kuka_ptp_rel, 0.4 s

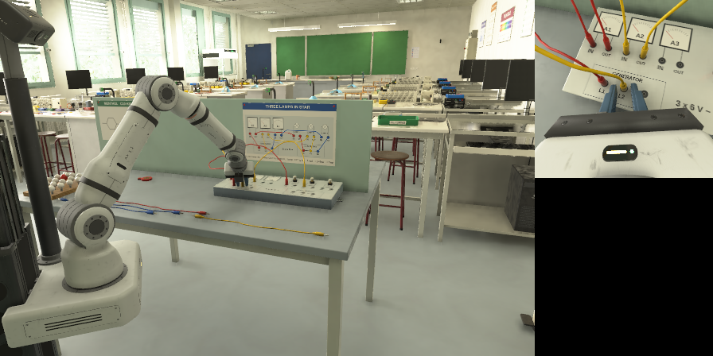R joints -32 34 99 62 27 -91, 576 431 61, 22 61 -76, 95 -33 1, 24. Torso joints 432. Base. Camera 260 -1012 525, 27 92 -29, 96 -29 -3

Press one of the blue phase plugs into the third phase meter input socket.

PTP_REL {A1 2.51, A2 -7.29, A3 8.76, A4 -3.53, A5 0.51, A6 -1.98}
